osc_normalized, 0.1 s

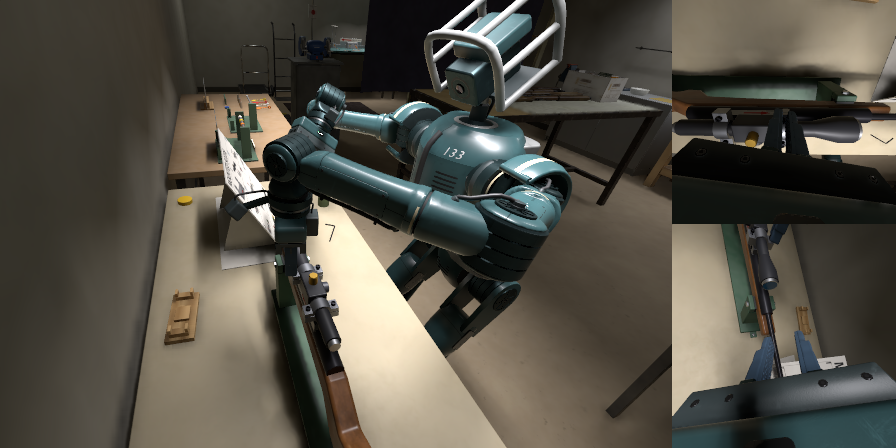R 448 -64 297, 51 51 -69, 81 -2 59, 30. L 523 183 236, 0 -1 -100, -22 -98 0, 6. Base. Camera 622 625 629, -31 -77 -55, -94 33 7

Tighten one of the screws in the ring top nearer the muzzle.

[0.000, 0.000, 0.000, 0.000, 0.000, 0.000, 0.45, -0.002, -0.005, 0.000, 0.000, -0.001, -0.273, 0.99, 0.000, 0.000, 0.000]
